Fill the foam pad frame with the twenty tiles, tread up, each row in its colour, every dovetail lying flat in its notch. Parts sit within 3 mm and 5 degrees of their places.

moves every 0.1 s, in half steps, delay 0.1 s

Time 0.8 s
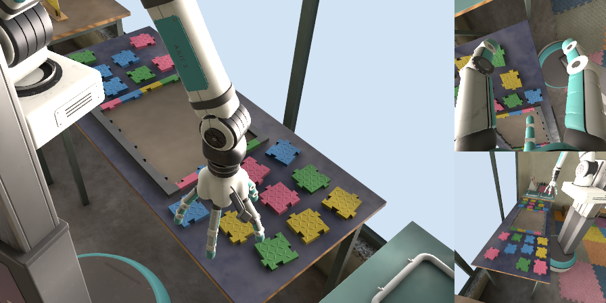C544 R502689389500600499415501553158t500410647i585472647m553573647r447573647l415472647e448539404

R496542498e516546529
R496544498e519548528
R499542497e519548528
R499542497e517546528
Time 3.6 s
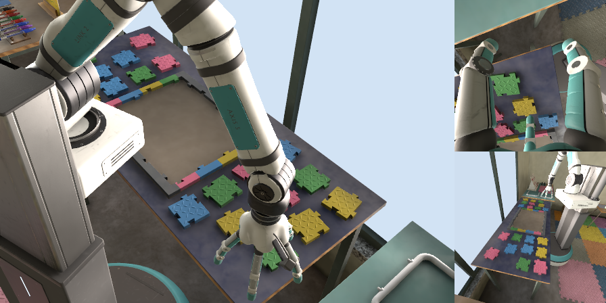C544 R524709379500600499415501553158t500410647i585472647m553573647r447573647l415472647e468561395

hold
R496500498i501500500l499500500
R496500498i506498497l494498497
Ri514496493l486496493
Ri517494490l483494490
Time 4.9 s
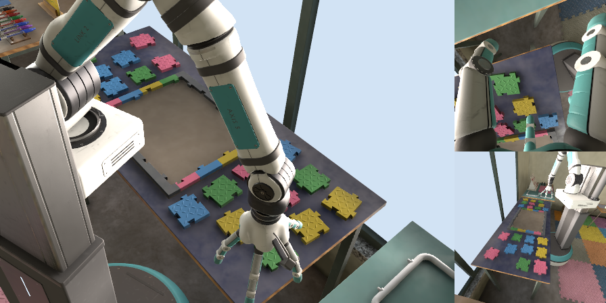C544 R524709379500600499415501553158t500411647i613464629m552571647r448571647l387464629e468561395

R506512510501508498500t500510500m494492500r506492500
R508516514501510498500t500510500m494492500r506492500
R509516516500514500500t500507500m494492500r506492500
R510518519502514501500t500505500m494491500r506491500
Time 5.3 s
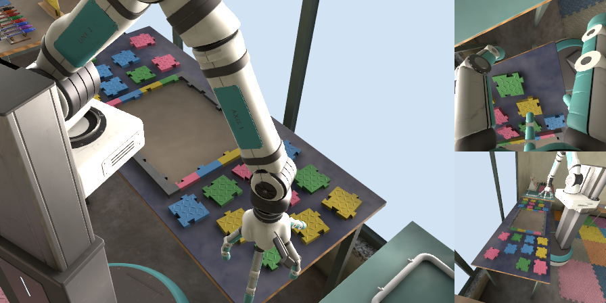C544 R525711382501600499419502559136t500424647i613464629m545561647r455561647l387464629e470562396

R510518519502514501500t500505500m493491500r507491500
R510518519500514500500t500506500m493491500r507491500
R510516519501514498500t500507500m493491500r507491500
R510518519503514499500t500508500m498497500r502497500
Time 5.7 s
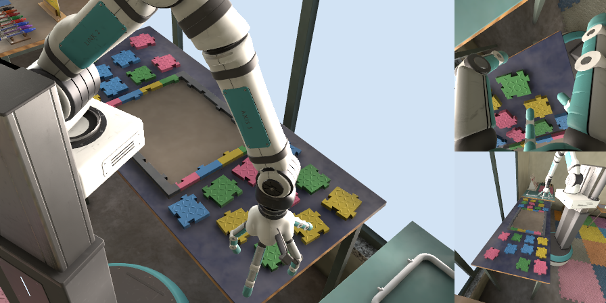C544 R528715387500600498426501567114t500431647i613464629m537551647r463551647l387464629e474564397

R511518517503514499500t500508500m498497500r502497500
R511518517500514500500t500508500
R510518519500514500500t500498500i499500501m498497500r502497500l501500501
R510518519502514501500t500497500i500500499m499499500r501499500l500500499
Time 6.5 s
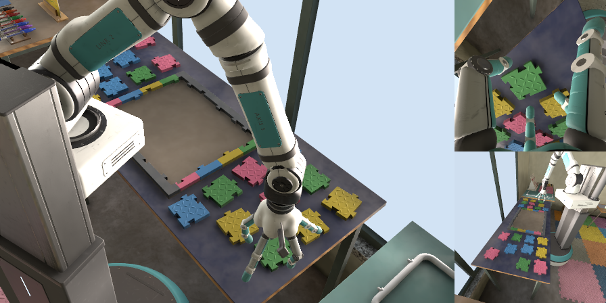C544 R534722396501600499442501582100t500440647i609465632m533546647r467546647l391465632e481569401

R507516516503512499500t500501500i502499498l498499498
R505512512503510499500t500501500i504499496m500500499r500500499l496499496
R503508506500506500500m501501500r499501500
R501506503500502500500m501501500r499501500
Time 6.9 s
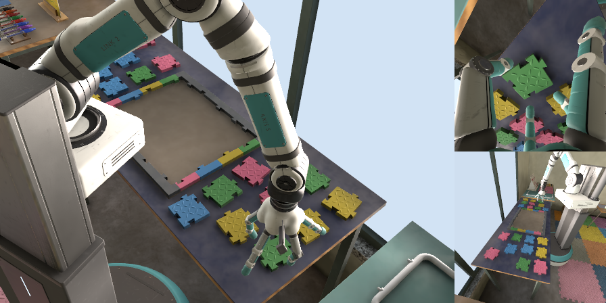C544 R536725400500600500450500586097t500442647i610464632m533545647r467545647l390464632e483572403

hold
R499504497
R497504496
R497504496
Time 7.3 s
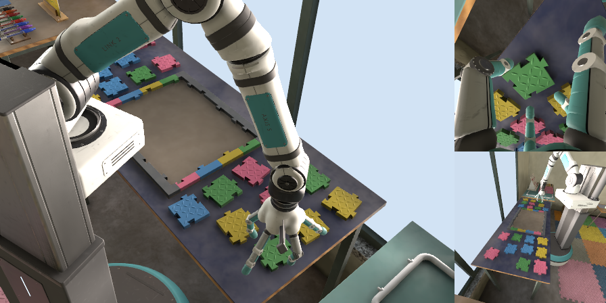C544 R536726400500600499450501587098t500443647i610464631m534546647r466546647l390464631e484573403

hold
hold
hold
R496502498
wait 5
R496502495
hold
hold
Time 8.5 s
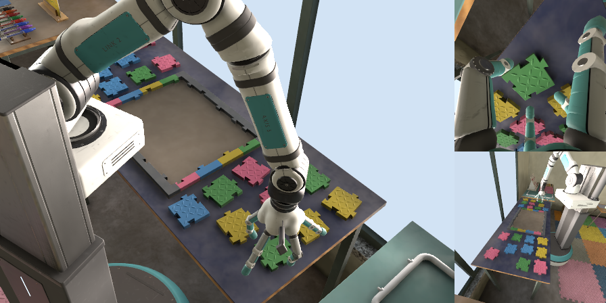C544 R536726400500600499450501586098t500443647i610464631m534546647r466546647l390464631e484573403

hold
R497508496502502501500
R497514496
R497520496
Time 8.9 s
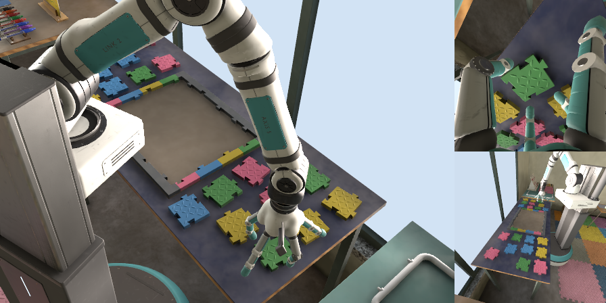C544 R536727400500600500451500587098t500443647i610464631m534546647r466546647l390464631e485573403

R497524496t500502500i502499498m499499500r501499500l498499498
R496522498t500505500m497496500r503496500
R496514498
Rt500505500m497496500r503496500
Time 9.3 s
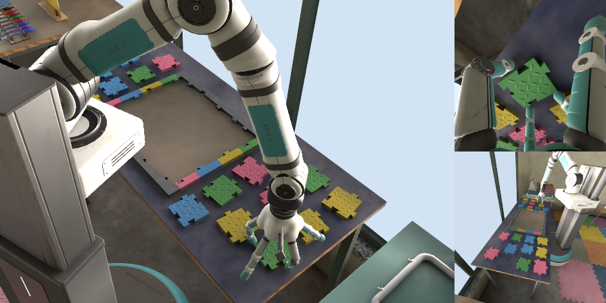C544 R536731400500600500451500587093t500446647i611464631m532544647r468544647l389464631e487576402

Rt500505500i502499498m497496500r503496500
Rt500503500i501500499m498498500r502498500l499500499
Ri499500500l501500500
Rt500502499i499501501l501500501
R499500497t500503499i499500501m499498499r501498499
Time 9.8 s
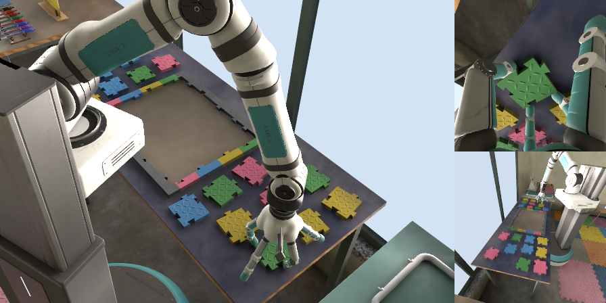C544 R536732400500600500451500587086t500449647i610464632m530542647r470542647l390464632e488577402

R499490497l499500499
R496478498
R495466502
R492458507m499498500r501498500l502501501
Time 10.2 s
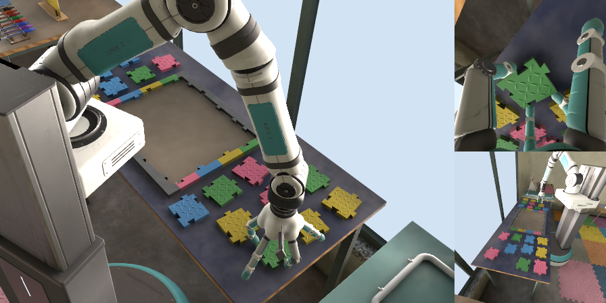C544 R536729400500600500451500587085t500450646i609465633m530541646r470541646l392465633e486575403

R483458527
R474464552500498500500l503501502
R462478582500496500500
R453492602502496501500
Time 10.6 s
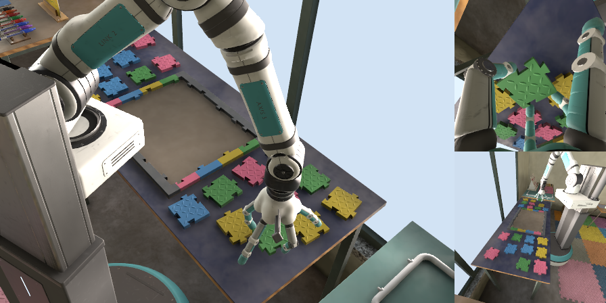C544 R533721406500600499450501587084t500450646i609464633m530541646r470540646l394466634e480568407

R447500612502496501500
R446500614
R443500615503496499500
R446500614503496499500
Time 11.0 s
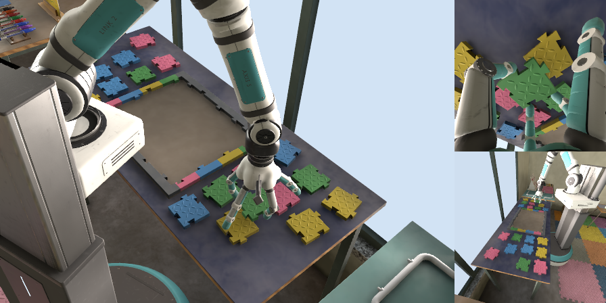C544 R524719427500600499448501586084t500450646i609464633m530540646r470540646l395466635e476563420

R445500616504496502500
R447500617504496502500
R445500616502496501500
R447500617502496501500
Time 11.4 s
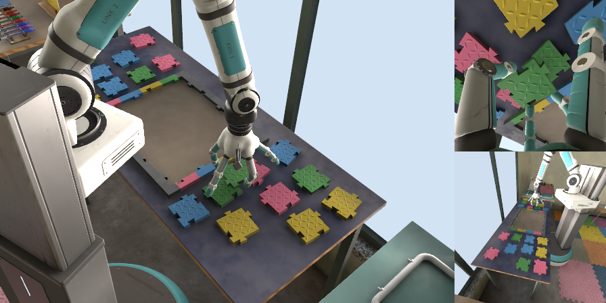C544 R512719455500600499446501584084t500450646i609464633m530540646r470540646l395466635e470561435

R447500617502496501500
R447500617t500502500r501499500
R447500617503496499500
R447500617504496502500
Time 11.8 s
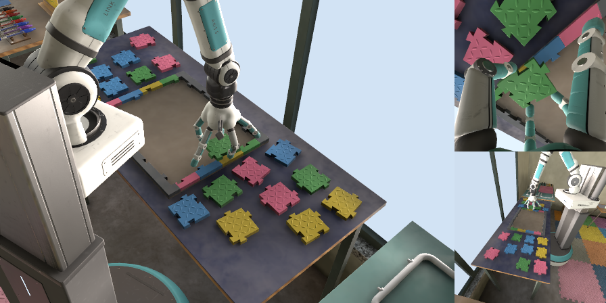C544 R500719481501600499444501583084t500450646i609464633m530540646r470540646l395466635e462561449

R449500618504496502500m499498500r501498500
R449500618502496501500
R447500617502496501500t500502500
R447498617502496501500
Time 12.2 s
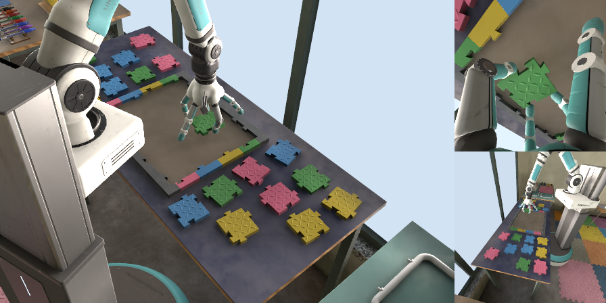C544 R489719506500600499441501581083t500451646i609464633m529540646r471540646l395466635e455564462

R447500617502496501500
R449502618
R450506616502496501500
R449510613
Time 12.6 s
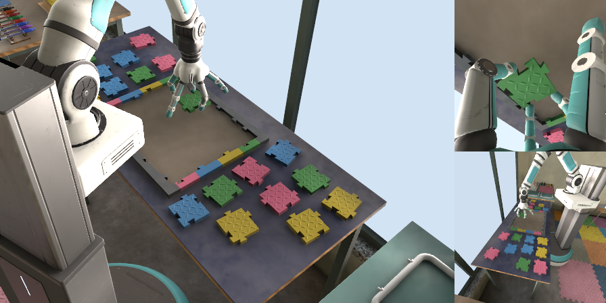C544 R478719532500600499439501579083t500451647i609464633m529540646r471540646l395466635e447569473

R450516607502496501500
R456518597
R467518573503498499500
R477516549
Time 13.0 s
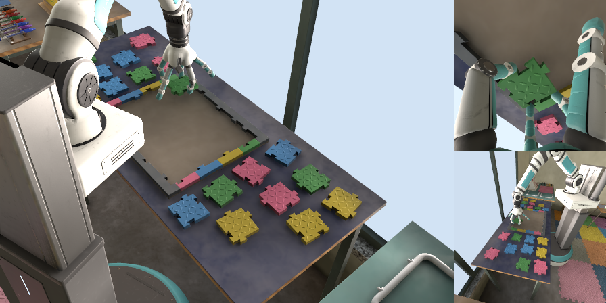C544 R467722556500600499437501578082t500451647i609464633m529540646r471540647l395466635e442580485

R489512524
R496508507t500502500m498499500r502499500
R500508500
R500506500
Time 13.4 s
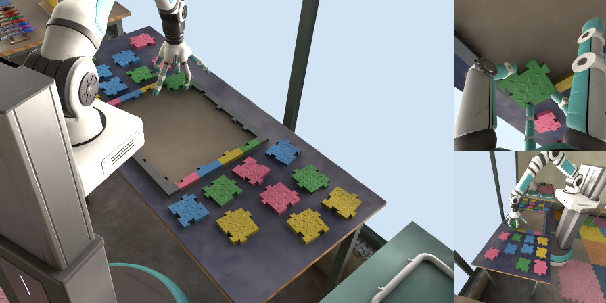C544 R464725563500600500437500577082t500451647i609464633m529540646r471540647l395466635e440584489

R501504498
R500502496
Rm499498500r500498500
Rl499499499
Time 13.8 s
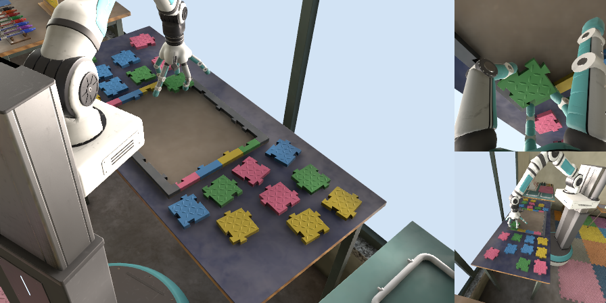C544 R464726564500600500437500577081t500451647i609464633m528540647r472540647l395466635e440585489

Ri501500499m500498500r500499500l498499499
Rl498499498
Rl498499499
Ri502499498l498500499
R499500497500498500500i503499497m500499500l498500499
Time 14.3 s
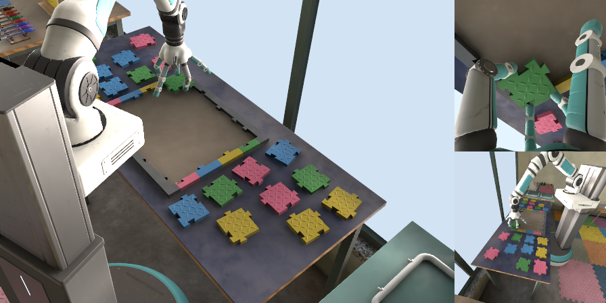C544 R464726564500600500437500577081t500451647i607465634m529539647r472539647l391465633e440585489

R499500497498498499500t500501500l498500499
R500502496498498499500i504499497l498499498
R500506496498498499500
R500506496
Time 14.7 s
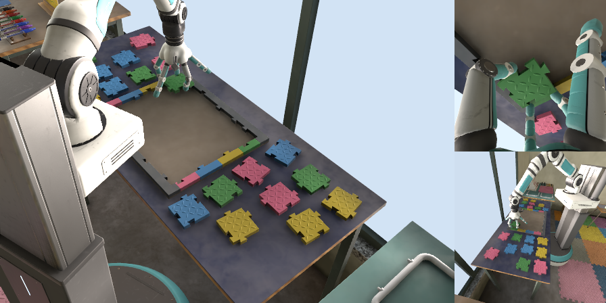C544 R464726563501600499436501576081t500451647i609465633m529540647r472539647l390465632e440586490

R499504497
hold
R498502495
hold
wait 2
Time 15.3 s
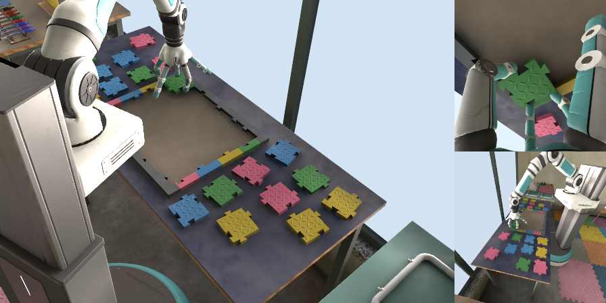C544 R464727564501600499435501576081t500451647i611464631m529540647r472539647l390464632e440586490

hold
Rt500501500l499500499
Rt500501500m499500500l499500500
Rt500499500m500501500r500501500
Rm501501500r499501500
Rt500498500m501502500r499502500l500499500
R500500496t500498500m502502500r498502500
R500494496t500495500m504505500r496505500l500500501
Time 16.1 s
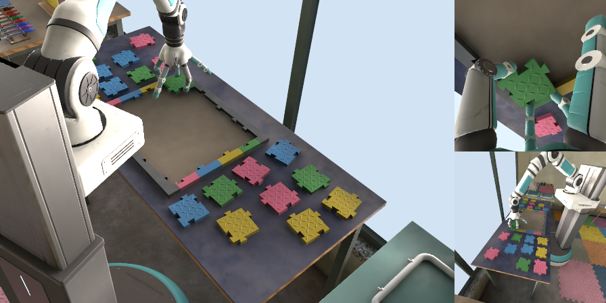C544 R464727563501600499435501576083t500449647i611464631m529540647r471540647l390464631e440586490

R498486495t500499500m502502500r498503500l499500500
R494476494t500497500i501500499m503503500r498504500l499500499
R486470492t500496500m502503500r498503500l498500498
R464470487500498500500m502503500l497499498
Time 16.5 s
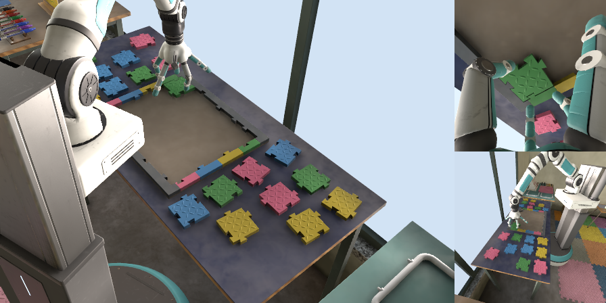C544 R464725563501600499435501576091t500446647i611464631m531543647r469543647l390464632e440584489

R436478479t500498500
R409486475i501499499
R390494471502498501500
R383498468l499500499
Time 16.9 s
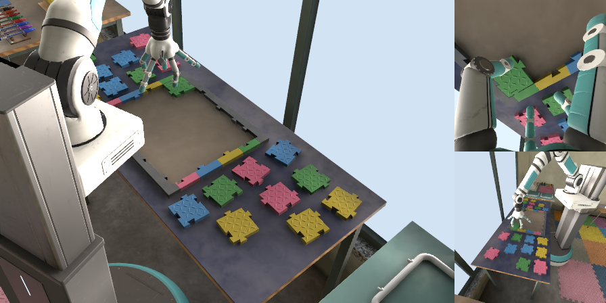C544 R451720560501600499435501576097t500443647i612464630m533546647r467546647l388463630e433578486

R381500467500498500500
R381500467500498500500
R380502466500498500500
R381506467
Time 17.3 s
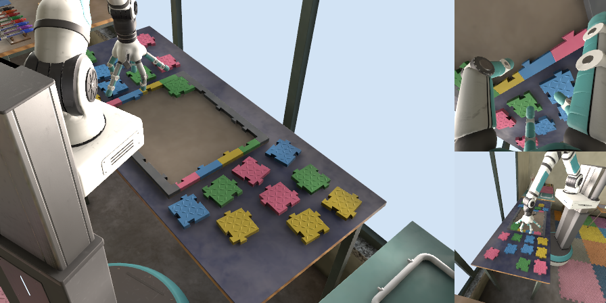C544 R426720553501600500433501575097t500443647i613463629m533546647r467546647l389464631e420573484

R382510465499498502500
R389514466501496503500
R397518471
R421518477
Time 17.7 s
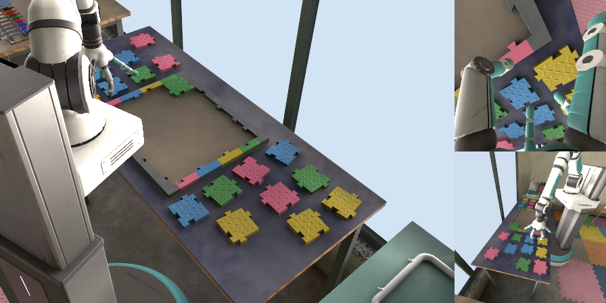C544 R401721547500600500432500573097t500443647i613463629m533546647r467546647l389464631e407572482

R446516482
R472512489
R489510494
R497506496
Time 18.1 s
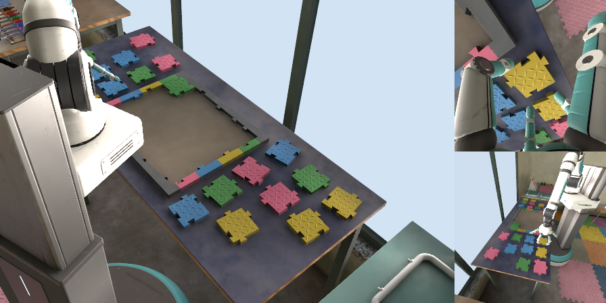C544 R388725544500600500432500573097t500443647i613463629m533546647r467546647l389464631e400575482

R499506497
hold
hold
hold
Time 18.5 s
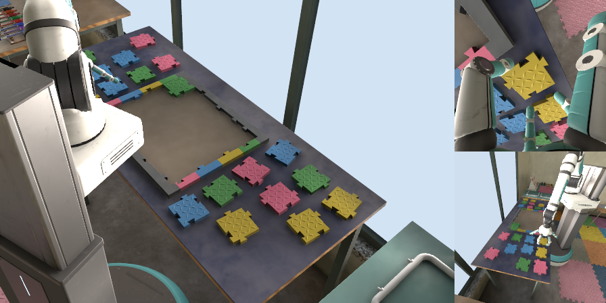C544 R387726544500600500432500573097t500443647i613463629m533546647r467546647l389464631e399576483

R502506496
R503514495
R503522495
R502524496t500502500m499499500r501498500
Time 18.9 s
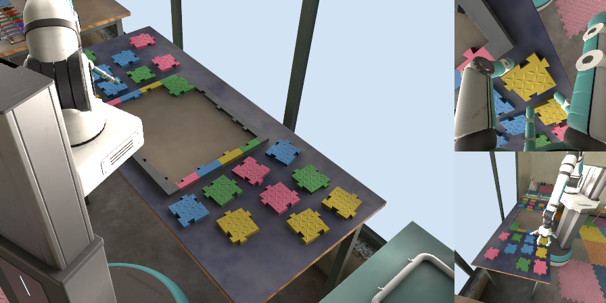C544 R388728543500600500432500573097t500443647i613463629m533546647r467546647l389464631e399576484

R502520496t500505500m497496500r503496500
R500512496
R500506496t500505500m497496500r503496500
R499502497t500505500m497496500r503496500
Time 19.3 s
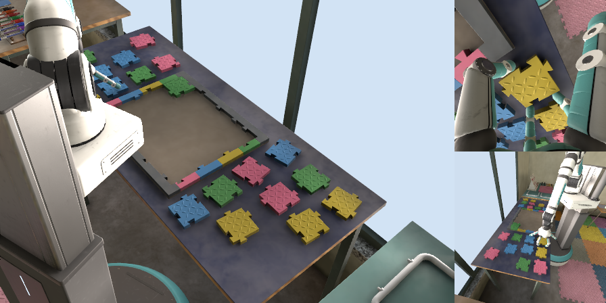C544 R388732543500600500432500573089t500447647i613463629m531543647r469543647l389464631e399579486

Rt500503499i499501501m499498500r501498500l499500499
Ri498501502l501500500
Ri497501503l501500501
Rt500503500i496501503m499498500r501498500
R499490497l499500499
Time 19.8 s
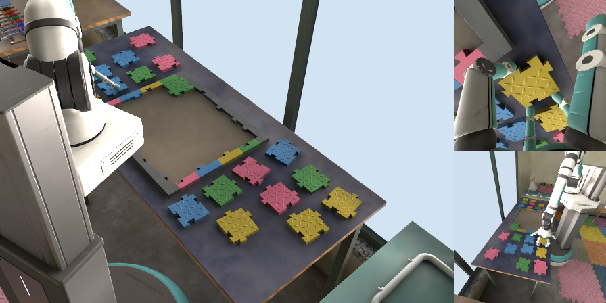C544 R388732543500600500432500573086t500449646i611464631m530542647r470541647l392465633e399579486

R499478497
R502464496i498501502
R509454496500506500500i498501502l502500501
R530454500500522500500t500503499m499498499r502497499l503501502
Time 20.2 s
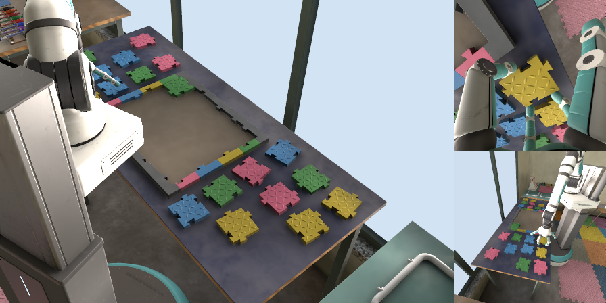C544 R388727543500600500432500573084t500450647i608465633m530541647r471541647l391465633e400576484

R555462503498542499500l503501502
R584478505498562499500m499499500
R604490510501578498500t500502500
R616498509501588498500
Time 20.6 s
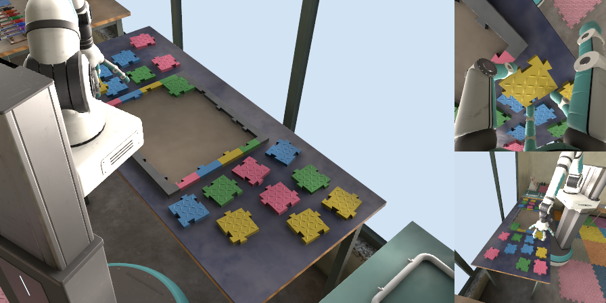C544 R400719545499600500455500589082t500451646i606466635m529539646r471541646l395466635e407571480

R620502509501590498500
R621506508500590500500
R620510509500590500500
R616514509501586498500
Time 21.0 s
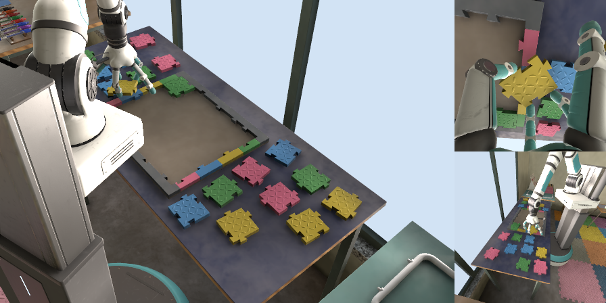C544 R422719547500600500512500599082t500451647i606466635m528539647r471540646l395466635e420571481

R604516510499578497500
R579518505499560497500
R554516502501540498500
R528514499501522498500
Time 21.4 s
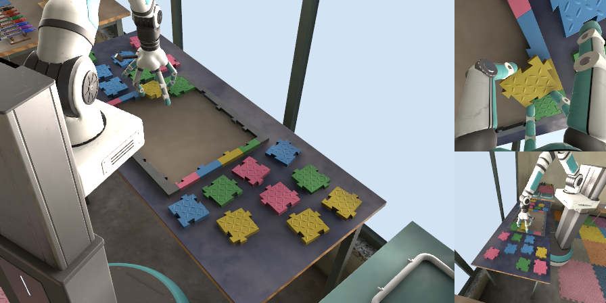C544 R448723549500600499570501571081t500451647i606466635m528539647r471540646l395466635e432575484

R512510500501510498500
R501508498
R499506497
R499504497
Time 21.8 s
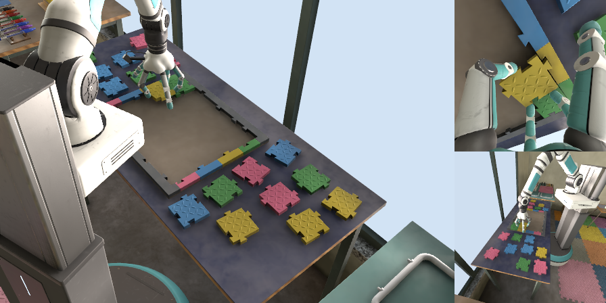C544 R452726550500600500577500563081t500451647i606466635m528539647r471540646l395466635e434577485

hold
hold
R499500497
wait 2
Rt500502500m499499500
hold
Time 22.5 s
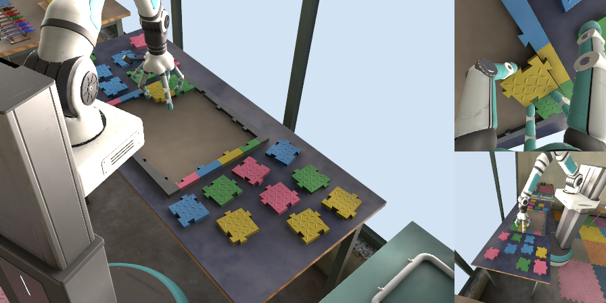C544 R452726550500600500577500564081t500451647i606466635m528539647r472540646l395466635e434577485

R502498496r501497500
Rr501498500
Rl499500499
Ri501500499r500499500l498499499
Ri502499498m501501500l497499498
Rt500501500
R500496496504500502500i503499498l499500499
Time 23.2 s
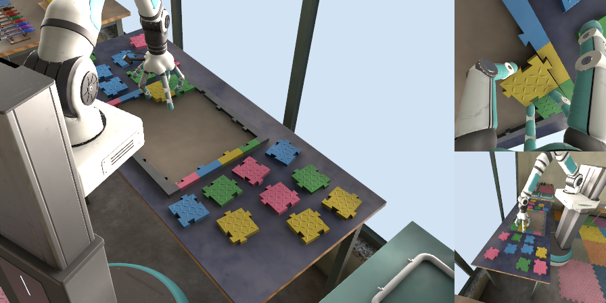C544 R452726550500600500577500564080t500451647i607465634m528538647r472540646l392465634e435577485

R501492494508502502500l498499499
R501494494508502502500i501500499
R500502496i501500499
R499508497502500501500r499499500l499500499
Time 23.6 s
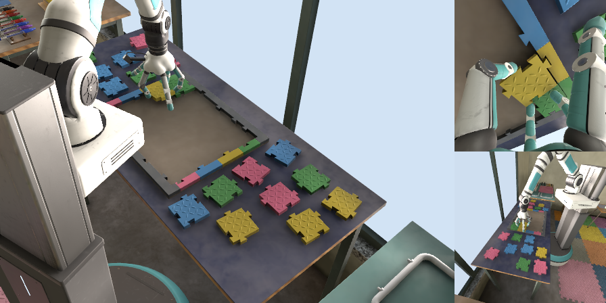C544 R452725549499600504578498563081t500451647i609465633m528539647r472539646l390464632e435575484

R499510497
R499508497i504499496
R499506497
hold
